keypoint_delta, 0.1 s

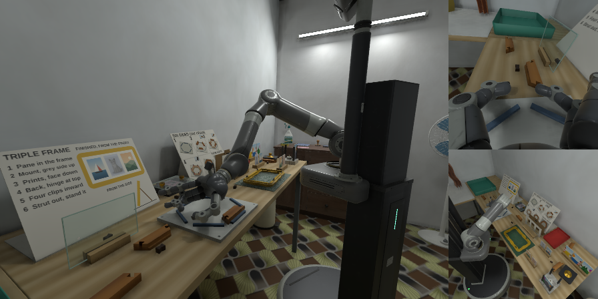R -116 300 611, -59 41 -70, -78 -7 62, 44, tips 0 -35 158, 30 125 157, 0 32 160, -30 125 157. Base. Camera 361, 0 16 99, 100 0 0

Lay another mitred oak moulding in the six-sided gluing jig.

R479484476493536527504531525t500499500i500500501m500500500r500500501 B500500500
